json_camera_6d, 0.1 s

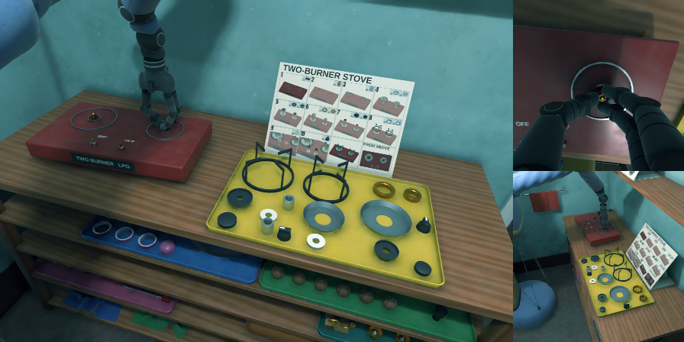R -300 -157 1106, -5 79 61, 98 15 -11, 0, tips 0 -10 176, 15 15 178, -15 9 177. Base. Camera 677, 5 -79 -61
{"arm": {"position": [-0.300, -0.157, 1.106], "rotation": [0.176, -0.595, 0.784, 0.983, 0.145, -0.111], "gripper": 0.000, "thumb": [0.000, -0.010, 0.176], "index": [0.015, 0.015, 0.178], "middle": [-0.015, 0.009, 0.177]}, "base": [0.000, 0.000, 0.000]}

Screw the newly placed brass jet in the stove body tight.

{"arm": {"position": [-0.300, -0.158, 1.108], "rotation": [0.596, -0.463, 0.656, 0.801, 0.392, -0.452], "gripper": 0.000, "thumb": [0.000, -0.008, 0.175], "index": [0.015, 0.013, 0.177], "middle": [-0.015, 0.008, 0.177]}, "base": [0.000, 0.000, 0.000]}
